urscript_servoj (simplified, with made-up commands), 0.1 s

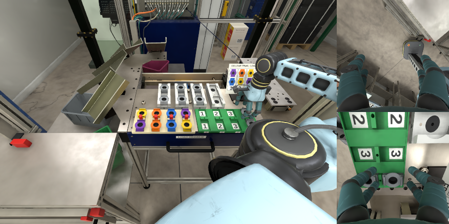R joints 81 128 -91 110 92 -80 24, 204 -592 44, 0 0 -100, 75 -67 0, 65, tips 19 -41 131, 19 40 131, -19 40 131, -19 -39 131. L joints 7 145 2 69 -39 115 -102, 327 464 448, 0 0 -100, 0 -100 0, 112, tips 19 66 131, 19 -66 131, -19 -66 131, -19 66 131. Torso joints 706. Base. Head -42 48. Camera 110 -54 504, 50 -45 -74, -67 -74 0
right: servoj([1.4117, 2.2270, -1.5950, 1.9154, 1.6102, -1.3964, 0.4142])
right: rq_move(107)
right: set_thumb([0.019, -0.041, 0.131])
right: set_index([0.019, 0.040, 0.131])
right: set_middle([-0.019, 0.040, 0.131])
right: set_ring([-0.019, -0.039, 0.131])
left: servoj([0.1267, 2.5287, 0.0276, 1.2046, -0.6758, 2.0084, -1.7763])
left: rq_move(0)
left: set_thumb([0.019, 0.066, 0.131])
left: set_index([0.019, -0.066, 0.131])
left: set_middle([-0.019, -0.066, 0.131])
left: set_ring([-0.019, 0.066, 0.131])
set_torso([0.706])
set_base([0.000, 0.000, 0.0000])
set_head([-0.7316, 0.8395])

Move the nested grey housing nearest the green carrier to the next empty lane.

right: servoj([1.4195, 2.2402, -1.5083, 1.9205, 1.6380, -1.4861, 0.4101])
right: rq_move(91)
right: set_thumb([0.019, -0.044, 0.131])
right: set_index([0.019, 0.044, 0.131])
right: set_middle([-0.019, 0.044, 0.131])
right: set_ring([-0.019, -0.044, 0.131])
left: servoj([0.1291, 2.5274, 0.0262, 1.2095, -0.6763, 2.0059, -1.7746])
set_torso([0.707])
set_head([-0.7303, 0.8383])
